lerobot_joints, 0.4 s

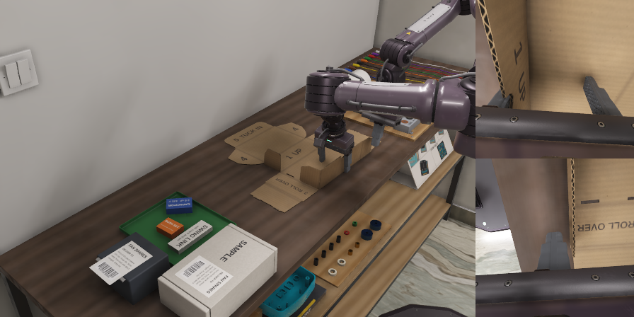R joints 105 43 -125 118 -55 0 76, 399 -145 61, 1 14 -99, 100 -8 0, 0. L joints 85 15 -108 84 -59 2 65, 472 -22 16, -1 -21 -98, 100 -7 0, 80. Torso joints 743. Base. Camera -77 1151 823, 53 -66 -53, -79 -62 -1
{"right_j1.pos": 105.2, "right_j2.pos": 43.0, "right_j3.pos": -125.4, "right_j4.pos": 118.0, "right_j5.pos": -55.2, "right_j6.pos": 0.4, "right_j7.pos": 75.8, "right_grip.pos": 0, "left_j1.pos": 84.8, "left_j2.pos": 14.6, "left_j3.pos": -107.9, "left_j4.pos": 83.7, "left_j5.pos": -59.4, "left_j6.pos": 2.1, "left_j7.pos": 65.2, "left_grip.pos": 72, "t1.pos": 743.0, "forward.pos": 0.0, "left.pos": 0.0, "turn_left.pos": 0.0}

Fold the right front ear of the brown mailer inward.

{"right_j1.pos": 104.1, "right_j2.pos": 42.0, "right_j3.pos": -124.4, "right_j4.pos": 110.2, "right_j5.pos": -54.2, "right_j6.pos": 4.8, "right_j7.pos": 70.6, "right_grip.pos": 0, "left_j1.pos": 83.9, "left_j2.pos": 13.5, "left_j3.pos": -108.4, "left_j4.pos": 81.2, "left_j5.pos": -59.6, "left_j6.pos": 4.0, "left_j7.pos": 64.1, "left_grip.pos": 72, "t1.pos": 742.3, "forward.pos": 0.0, "left.pos": 0.0, "turn_left.pos": 0.0}
